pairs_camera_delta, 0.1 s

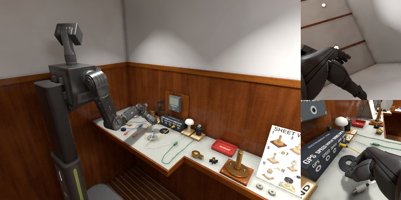R 46 191 1370, 38 59 71, 74 26 -62, 0, tips 12 35 104, 14 45 105, 6 36 60, -8 34 54, -17 33 48. L -442 -235 1360, -8 -90 43, -55 40 73, 81, tips 13 10 103, 18 -89 104, 3 -90 105, -11 -90 102, -24 -88 86. Base. Camera 731, -3 -94 -35

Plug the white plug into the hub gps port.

R: position x=-8 y=+11 z=-14 rotation rx=-0.5 ry=-8.7 rz=-4.2 grip=+15 thumb thumb_x=+0 thumb_y=-15 thumb_z=+0 index index_x=-1 index_y=+13 index_z=+0 middle middle_x=+0 middle_y=+0 middle_z=+2 ring ring_x=+0 ring_y=+0 ring_z=+1 little little_x=+0 little_y=+0 little_z=+1 | L: position x=+0 y=+0 z=-1 | base forward=+0 left=+0 turn_left=+0.0
